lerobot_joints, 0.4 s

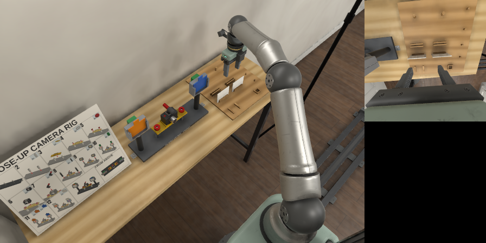R joints 35 54 8 53 -8 77 -28, 609 -358 175, -6 1 -100, -1 -100 0, 65. Torso joints 577. Base. Camera 88 425 1060, 42 -39 -82, -67 -74 1
{"j1.pos": 35.4, "j2.pos": 53.6, "j3.pos": 8.4, "j4.pos": 53.0, "j5.pos": -8.4, "j6.pos": 76.7, "j7.pos": -27.7, "grip.pos": 59, "t1.pos": 576.7, "forward.pos": 0.0, "left.pos": 0.0, "turn_left.pos": 0.0}

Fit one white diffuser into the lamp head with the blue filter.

{"j1.pos": 38.7, "j2.pos": 63.7, "j3.pos": 7.2, "j4.pos": 42.9, "j5.pos": -9.1, "j6.pos": 77.1, "j7.pos": -32.1, "grip.pos": 86, "t1.pos": 576.8, "forward.pos": 0.0, "left.pos": 0.0, "turn_left.pos": 0.0}
